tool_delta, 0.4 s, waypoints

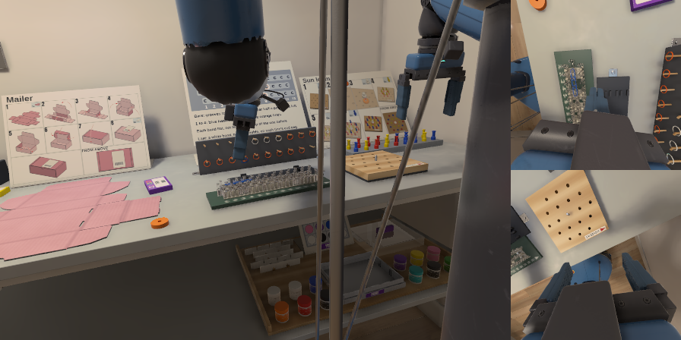R 374 87 649, 1 99 14, 100 0 -2, 94. L -52 157 674, -23 97 -1, -5 0 100, 1. Base. Camera 250, -2 28 96, 100 8 0

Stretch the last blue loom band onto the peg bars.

R500500500 L498482503485503530504 B500500500
